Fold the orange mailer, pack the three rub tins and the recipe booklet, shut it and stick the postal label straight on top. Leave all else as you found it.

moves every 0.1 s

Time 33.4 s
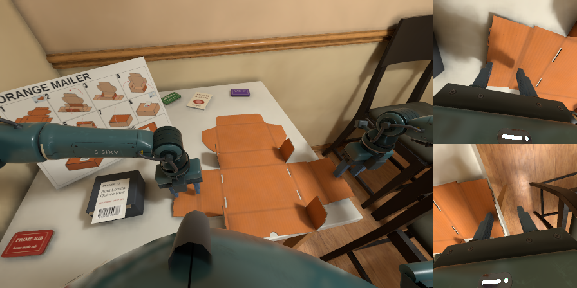C547 R605627333493600499599507513052e630539269 L480627316507600501599493513053e407551296 E494547

hold
R496500499500500500497 L499500501499501500497
R480502497500502500500 L496503507500502500500
R465502496500503500500 L494503512500503500496
R469496496500502500500 L499496509
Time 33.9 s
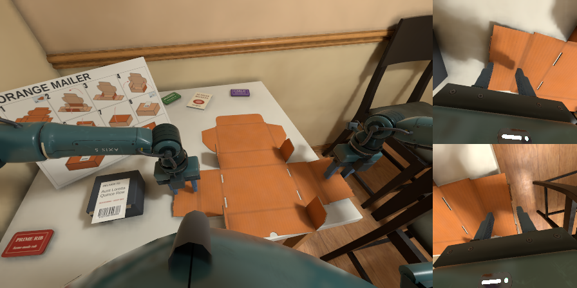C547 R597627332493600499599507511049e629539270 L479627319507600501599493511048e406551296 E494547

R483488498500501500495 L507487504500501500496
R489485499 L512484501
R488486499500500500491 L514486501500500500491
R487491499 L513491501
R487495498500500500486 L513494502500500500487
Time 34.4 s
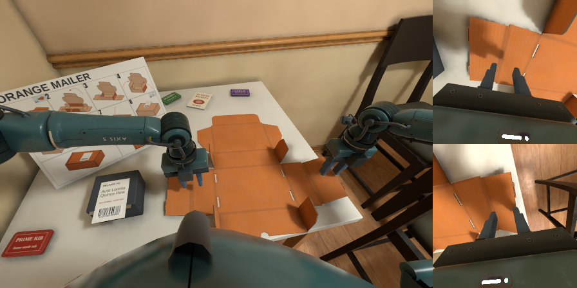C547 R588621331493600500599507510031e629538271 L485620320507600500599493510031e411548299 E494547

R489500499500500498500 L511499502500500502500
R491503499500500497482 L509503501500500504483
R496504499500500496500 L505505500500500505500
R500504500500500496487 L500504500500500504486
R502502500500500497500 L497502500
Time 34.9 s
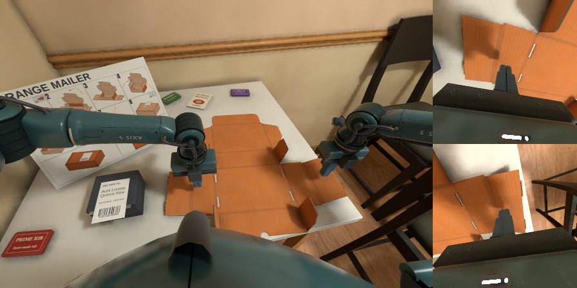C547 R585622330499600500599501510000e627538274 L488622320501600500600499510000e417548301 E494547

R502501500 L497501500500500501500
R501500500
hold
hold
hold
R500485500500500500515 L500485500500500500515
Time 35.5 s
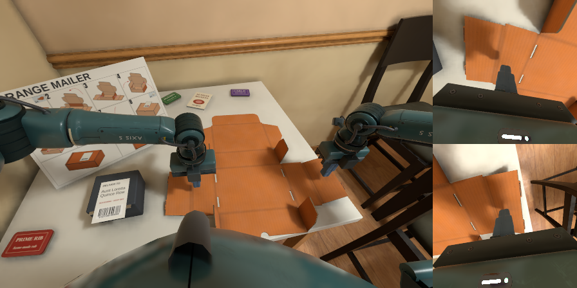C547 R586622330500600500599500510000e628538274 L487622320500600500600500510000e417548301 E494547

R501473500500500501530 L496473500500500499530
R504477500500501504500 L473477499500501496500
R509490500500501507535 L451490499500501493535
R517507501 L452508499500501495500e454498473
R523522502499500502524e501502497 L467522498500501498524e474504482
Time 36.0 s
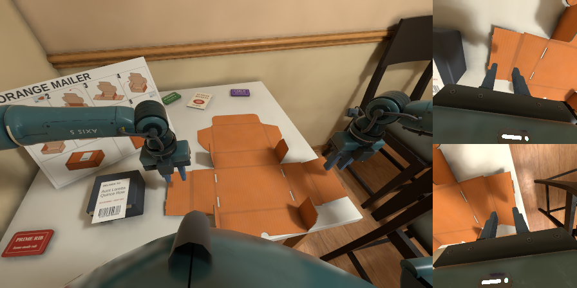C547 R590615331493600500599506509037e631538269 L472615320507600501599493509037e400544293 E494547

R515531502e498502505 L486530499500500500500e491513492
R503530501 L498531500
R498520499 L501520500
hold
hold
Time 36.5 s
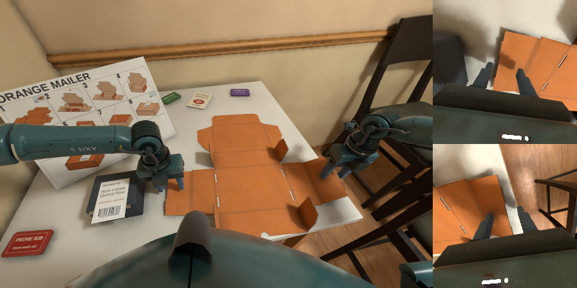C547 R593627331493600499599507509052e629539271 L468626320507600500599493509052e398549291 E494547

R500500500
L501501500500500500508
R497499500 L503506500
R494497500 L505510501500500500511
R493497500 L505510501
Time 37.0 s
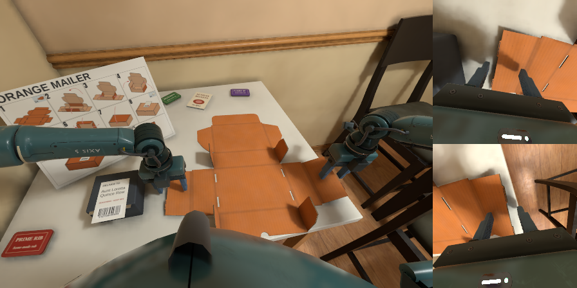C547 R593626331493600499599507509052e629539271 L469628320507600500599493509064e400550292 E494547

R493498500 L505508501
R494499500 L506505501
R494500500 L507502501
R494500499 L507500501
R494500499 L507500500
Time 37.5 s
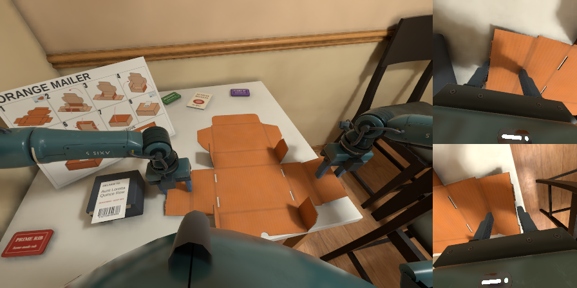C547 R589625331493600499599507509052e628539273 L473631320507600501599493509065e403552293 E494547

hold
R497501500500500500500
hold
hold
L503492500500500499494
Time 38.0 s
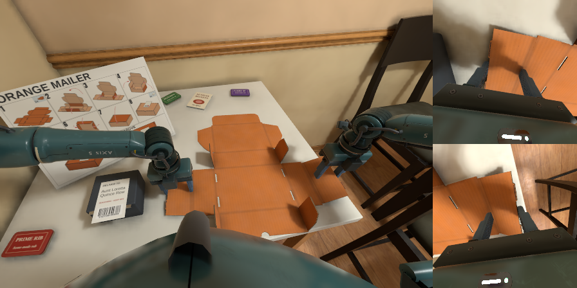C547 R589625331494600499599506509053e628539273 L473631320506600501599494509066e403552294 E494547

R497500499500500501497 L504486500500500499489
R497499499 L505484501
R496497499500500501496 L505485501500500499483
R494493499 L506485500
R491491499500500501495 L508487500500500499483
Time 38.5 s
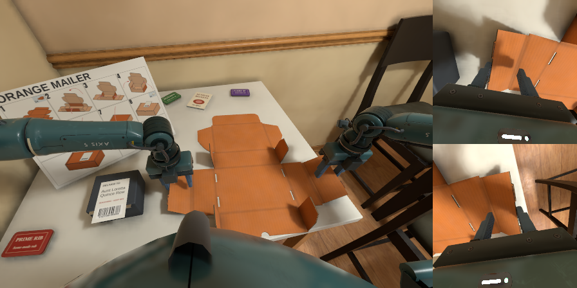C547 R587623330494600500599506509049e628538273 L475623321506600501599494509051e403548294 E494547

R491492499 L510490501
R490495499500500501490 L511493501500500499491
R489496499 L513496501
R488497499500500500486 L514499501500500500486
R489500499500500498500 L512501501500500502500
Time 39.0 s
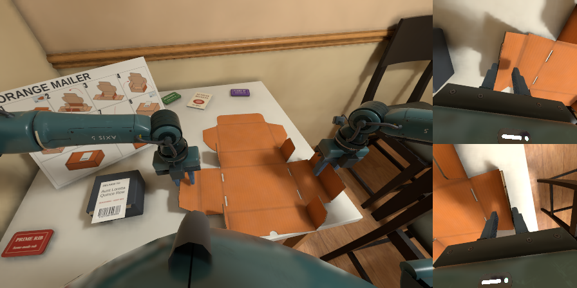C547 R582620330494600500599506508027e628538274 L480620321506600500599494509028e407547297 E494547

R490504500500500497482 L511503501500501503481
R494505500500500496500 L506505501500500504500
R498504500500500496492 L502505500499500503486
R501503500500500498491 L498503499499500502500
R502502499 L497501499500500501500
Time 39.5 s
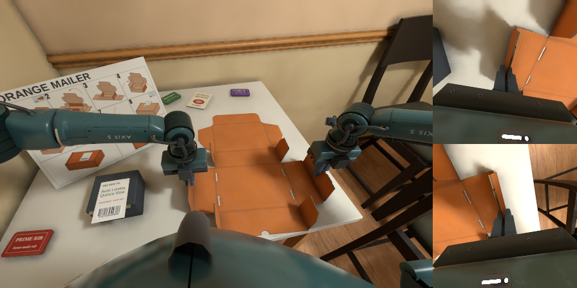C547 R580622330500600500600500509003e626538278 L482622321500600500600500509003e412548299 E494547

R502501500500500500500
R501500500
R501500500
hold
hold
R498485500 L499498501
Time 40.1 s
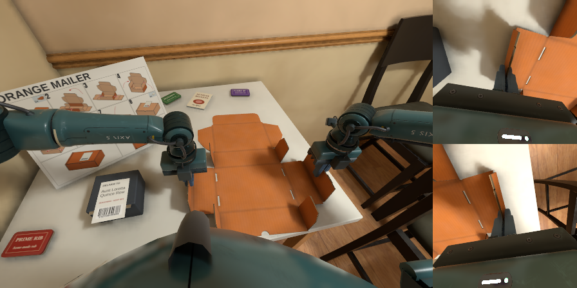C547 R580622330499600500600501509002e626538277 L482622321501600500600499508002e412548299 E494547

R492470499e501489497 L498495500
R481463495e500487500 L496491497
R469463490e496487506 L495490493500500501500
R456469486 L494489489
R447477483 L492488486
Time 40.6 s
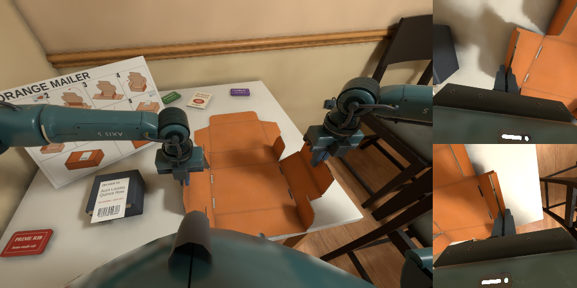C547 R568604326501600500600499509002e624531280 L479617318498600500600502508002e409545298 E494547

R444489481 L491489485
R447498481 L492491485
R453505483 L493492487e489492494
R462507486 L494492488
R480504490 L496493490
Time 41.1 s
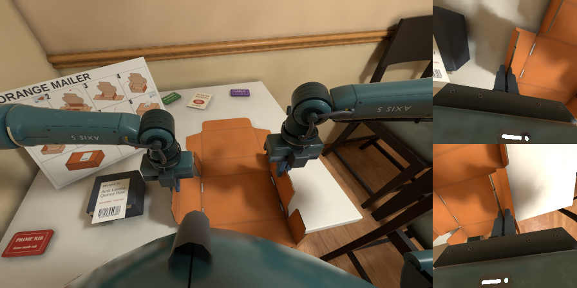C547 R542604317501600500600499508002e611529296 L474613311499600500600501508002e403542295 E494547

R499498493 L499493493
R520494498 L506490497
R535496502 L512487500
R543508504 L521481501
R541519504 L529477502
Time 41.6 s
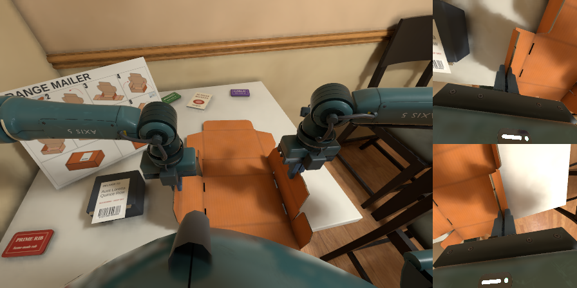C547 R553604316500600500600500509002e620531286 L478607310499600500600501508002e405539297 E494547

R526515502 L536483503
L541493504
R500507500 L538503504
L532508503
L517506502
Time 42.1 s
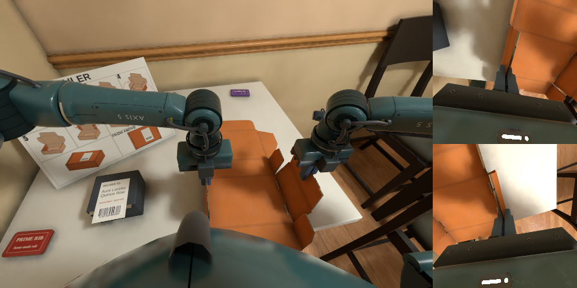C547 R560606317501600501600499509002e624533281 L495603311498600500600502508002e424539304 E494547

L500500501
L483495499
R498506499499500501510 L471493498500500499510
R498504499499500501505 L467495498500500499505
R498500499499500501516 L469498498500499500512
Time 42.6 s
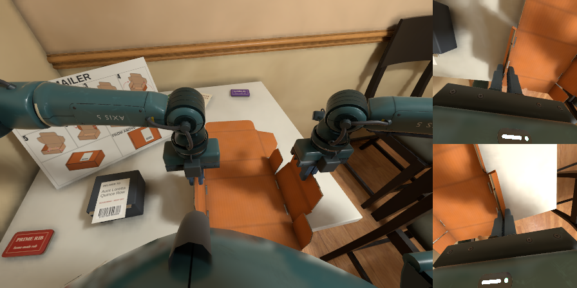C547 R561606317501600501600499509002e624533281 L489602311499600500600501508011e413538301 E494547

R500492500 L476496498
R502482500500500501526 L483490498500500501522
R503473500 L490483499e489486494
R504470500e502488493 L494481499500500500500
R503480500e501490496 L497487500
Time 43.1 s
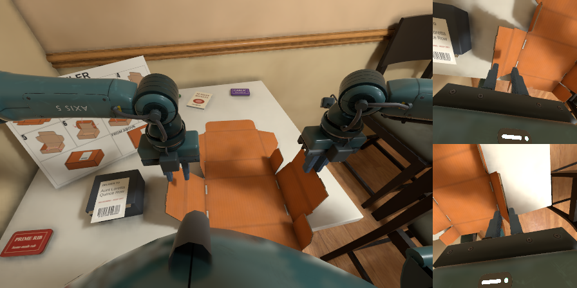C547 R561595317500600500600500509023e625530278 L479594310499600500600501509028e405532296 E494547

hold
R500501500
L500501500
hold
hold
hold
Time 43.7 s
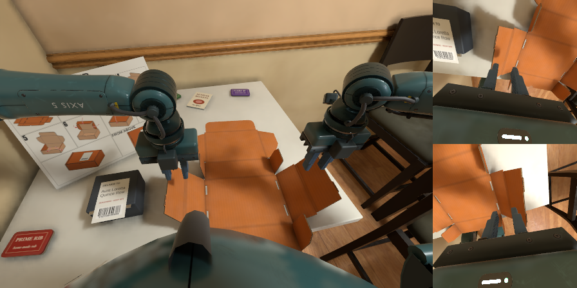C547 R562594317500600500600500509028e625529277 L479594310499600500600501509028e405532296 E494547

R491496494500490500504 L495494502499488499506
R481491487500480500508 L490487504498475499512
R477489484500477499500 L488484505497470499500
R477489484500477500504 L489485505497470498506
R478489485500477500500 L489485505497470498500
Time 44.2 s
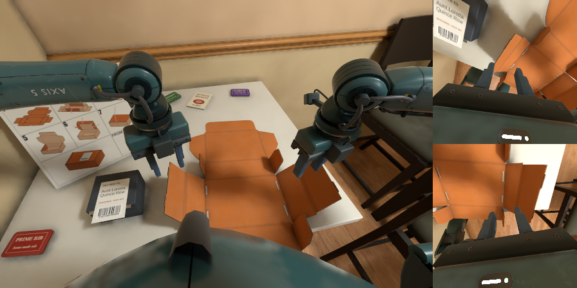C547 R553590311500600500592500540040e622527282 L474588312502600496587500548046e401530293 E494547

R480491486500479500500 L489485505497471498506
R488494491500487500500 L489484506498471498500
R496498497499495500500 L489485506498471498506
L490485506498470497500
L490485506499470497506
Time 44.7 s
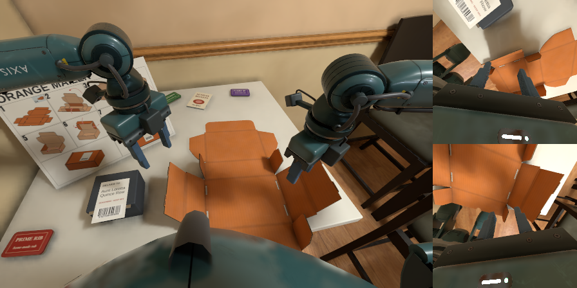C547 R547587307500600500581500559040e619525286 L468579315509599495548500588058e394527288 E494547

L489484506499471497500e487491487
L489484506499471496506
L489485506499471496500
L490486507500473497500
L494491504500483499500
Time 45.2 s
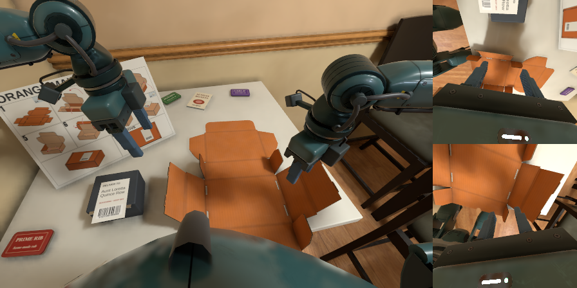C547 R547587307500600500581500558040e619525286 L463571318516599501496500600070e388524281 E494547

hold
hold
hold
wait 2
L500501500
hold
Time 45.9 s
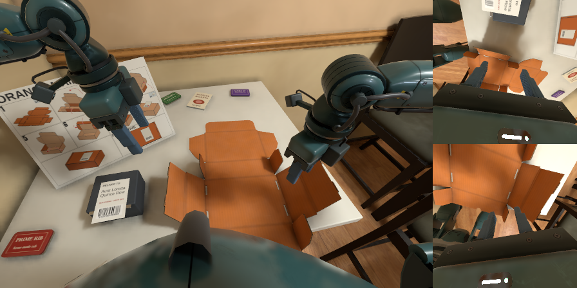C547 R547587307500600500581500558040e619525286 L462570319516599502490500600070e388523281 E494547

hold
hold
B500499496
B502498484
L500500500 B504496467
B506494452
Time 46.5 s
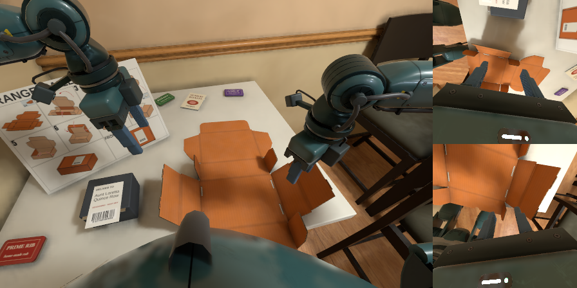C547 R547587307500600500581500558040e619525286 L462571319516599502490500600070e388524281 E494547

B507492440
B507492435
B507492436
B507493441
B505494452
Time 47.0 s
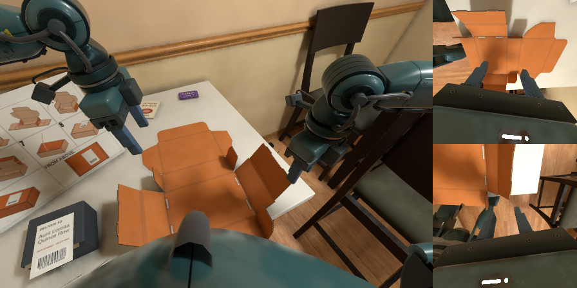C547 R547587307500600500581500558040e619525286 L462571319516599502490500600070e388524281 E494547

B504496465
B502498483
B500500495
B500500499
B500499497
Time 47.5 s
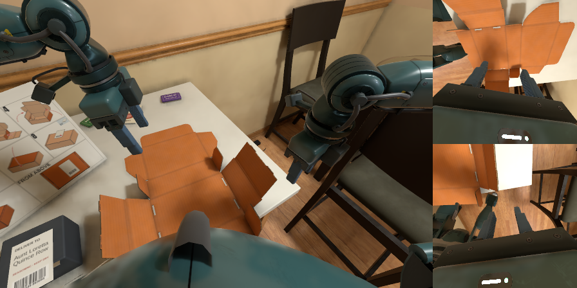C547 R547587307500600500581500558040e619525286 L462571319516599502490500600070e388524281 E494547

B501499495
B501499493
B501499492
B501499490
B502499489
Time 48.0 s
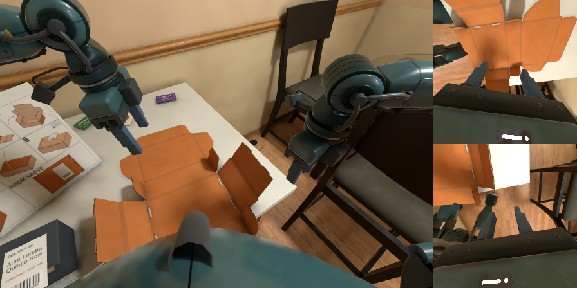C547 R547587307500600500581500558040e619525286 L462571319516599502490500600070e388524281 E494547

B502499487
B502498486
B501498485
B501498485
B502498484
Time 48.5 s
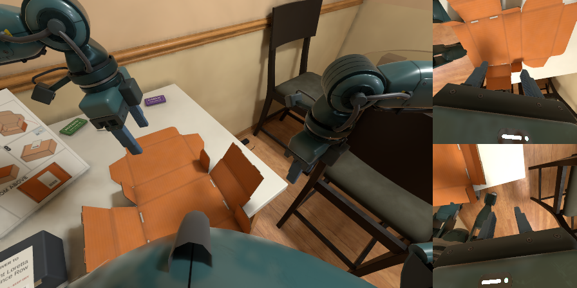C547 R547587307500600500581500558040e619525286 L462571319516599502490500600070e388524281 E494547

B502498483
B502498483
B502498483
B502498483
B502498483
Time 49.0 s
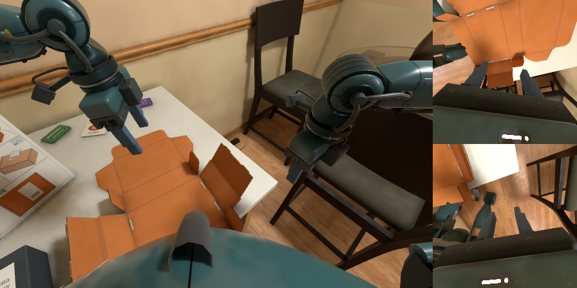C547 R547587307500600500581500558040e619525286 L462571319516599502490500600070e388524281 E494547

B502498483
B502498483
B502498484
B502498485
B502498486
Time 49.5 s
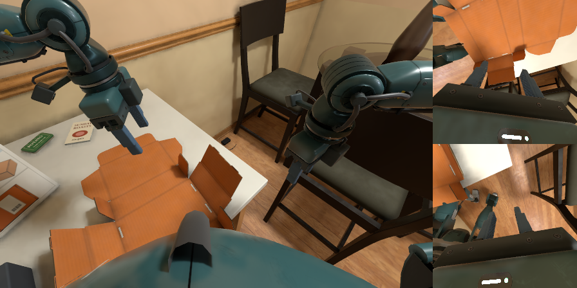C547 R547587307500600500581500558040e619525286 L462571319516599502490500600070e388524281 E494547

B502499487
B501499488
B501499489
B501499490
B501499492
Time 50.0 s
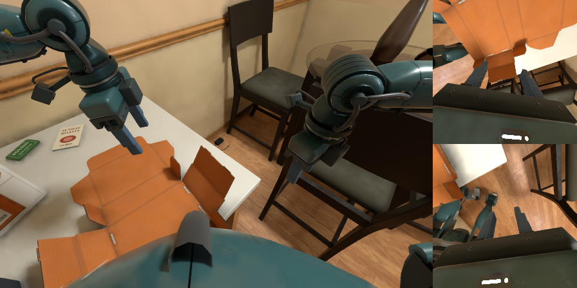C547 R547587307500600500581500558040e619525286 L462571319516599502490500600070e388524281 E494547

B501499494
B501499496
B500499497
hold
hold
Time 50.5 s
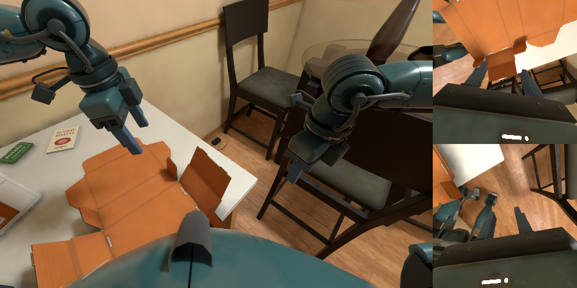C547 R547587307500600500581500558040e619525286 L462571319516599502490500600070e388524281 E494547

hold
B501500499
B501500497
B500500497
B500500497
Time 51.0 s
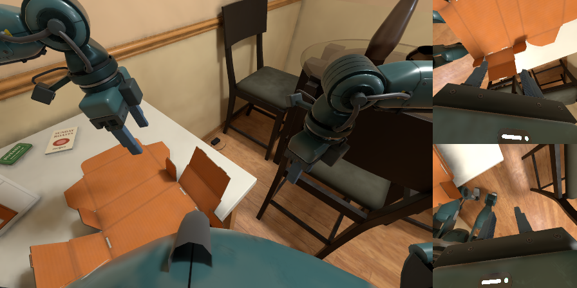C547 R547587307500600500581500558040e619525286 L462571319516599502490500600070e388524281 E494547

B500500496
B501499496
B501499495
B501499495
B500500494
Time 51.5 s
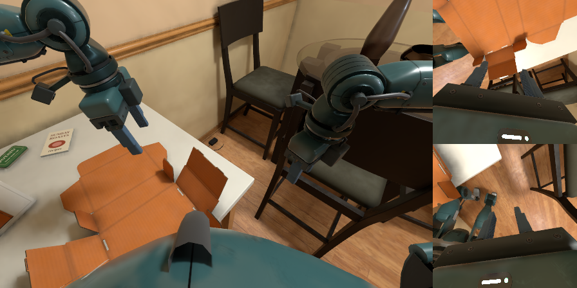C547 R547587307500600500581500558040e619525286 L462571319516599502490500600070e388524281 E494547

B500500494
B501499493
B501499493
B501499493
B501499492
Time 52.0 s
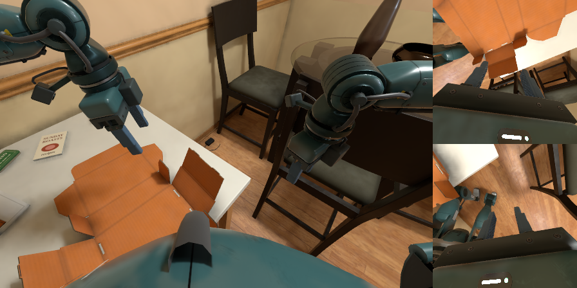C547 R547587307500600500581500558040e619525286 L462571319516599502490500600070e388524281 E494547

B501499492
B501499492
B501499492
B501499491
B501499491
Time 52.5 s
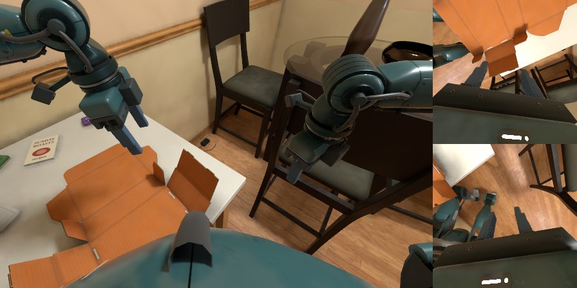C547 R547587307500600500581500558040e619525286 L462571319516599502490500600070e388524281 E494547

B501499491
B501499491
B501499491
B501499492
B501499492
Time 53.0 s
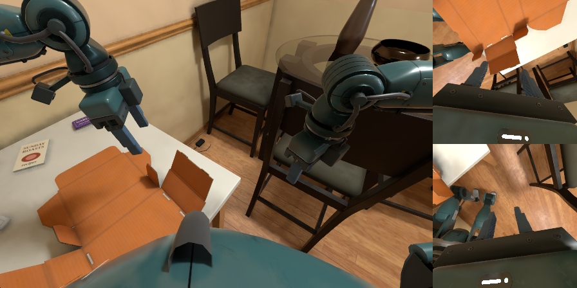C547 R547587307500600500581500558040e619525286 L462571319516599502490500600070e388524281 E494547

B501499491
B501499491
B501499491
B501499492
B501499493
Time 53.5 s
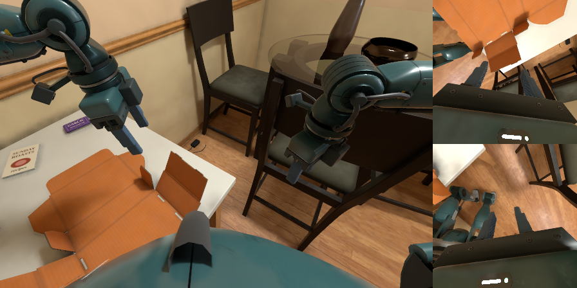C547 R547587307500600500581500558040e619525286 L462571319516599502490500600070e388524281 E494547

B501499493
B501499493
B501499493
B501499493
B501499494
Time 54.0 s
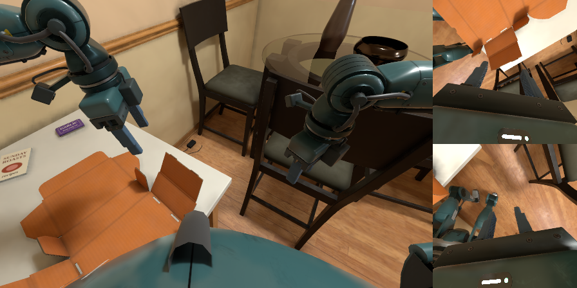C547 R547587307500600500581500558040e619525286 L462571319516599502490500600070e388524281 E494547

B500500495
B500500495
B501499495
B501499496
B500500497
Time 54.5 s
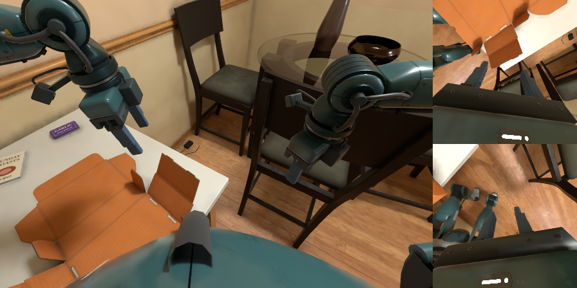C547 R547587307500600500581500558040e619525286 L462571319516599502490500600070e388524281 E494547

B500500497
hold
B500500498
hold
hold
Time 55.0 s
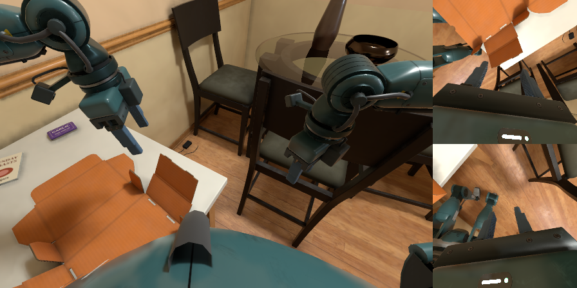C547 R547587307500600500581500558040e619525286 L462571319516599502490500600070e388524281 E494547

B501499493
B503497478
B505495461
B506493448
B507492440
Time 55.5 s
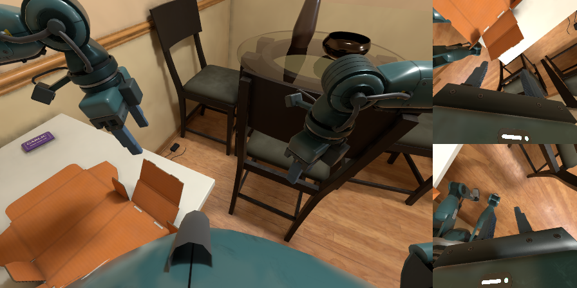C547 R547587307500600500581500558040e619525286 L462571319516599502490500600070e388524281 E494547

B508492434
B508492433
B507492437
B506493445
B504495457
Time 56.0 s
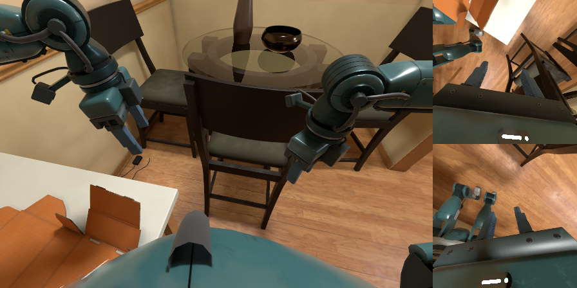C547 R547587307500600500581500558040e619525286 L462571319516599502490500600070e387524281 E494547

B503497473
B501499489
hold
hold
hold
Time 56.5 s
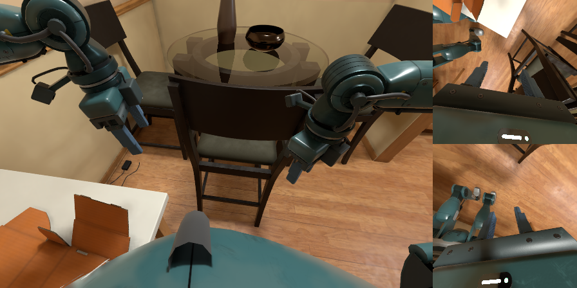C547 R547587307500600500581500558040e619525286 L462571319516599502490500600070e388524281 E494547

hold
E501500
E515499
E541496
E574493
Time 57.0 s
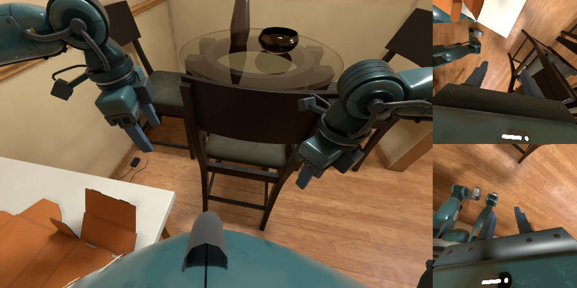C547 R554587302500600500586500550040e624525274 L471571322516599500500500600070e393524291 E500547

E606491
E630489
E645488
E648488
E638489
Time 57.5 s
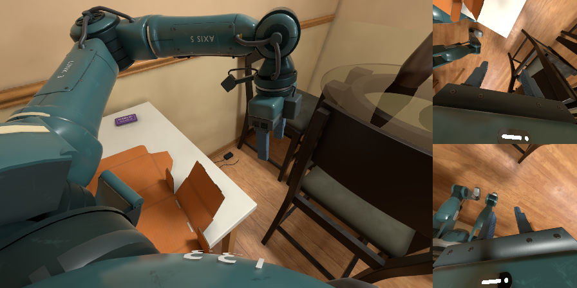C543 R589589249500600500598500481040e623526182 L539572319512599489566500575070e461525347 E541543

E617490
E587493
E552496
hold
hold
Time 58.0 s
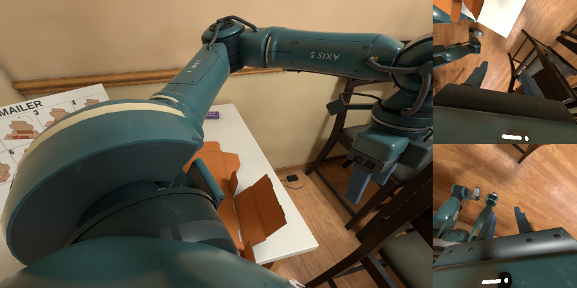C541 R590589214500600500584500446040e598527140 L570573298508599486589500546070e507526353 E563541

hold
hold
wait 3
R500504500e500504500 L500504500e500504500
R500512500e500512500 L500512500e500512500
R500520500e500519500 L500520500e500519500
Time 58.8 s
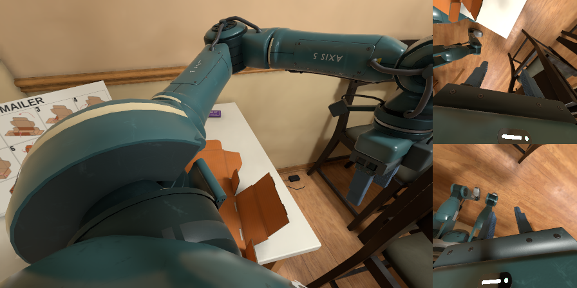C541 R590590214500600500584500446040e597526139 L570573298507599486589500545070e508525353 E563541

R500525500e500523500 L500525500e500523500
R500527500e501524500 L500527500e500524500
R500523500e500522500 L500523500e500522500
R500521500e500521500 L500521500e500522500
R500521500e500522500 L500521500e500522500
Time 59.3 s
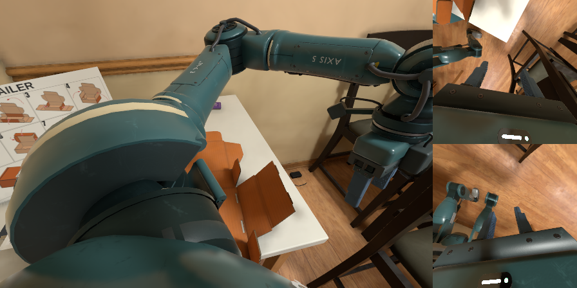C541 R590591214500600500584500446040e597526139 L570574298507599486589500545070e508525353 E563541

R500521500e500521500 L500521500e500521500
R500518500e500519500 L500518500e500519500
R500512500e499516499 L500512500e500515499
Le500506499
R500500500
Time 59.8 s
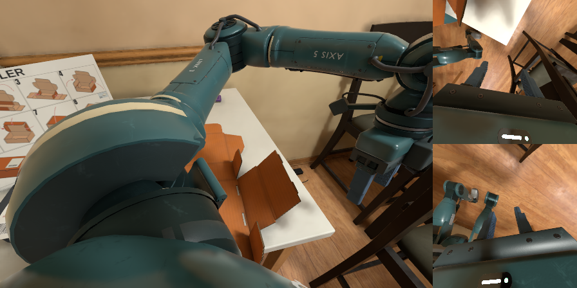C541 R590589214500600500584500446040e597527139 L570572298508599486589500545070e508525353 E563541

hold
hold
hold
L492501518498486498503
L484501536496473497505
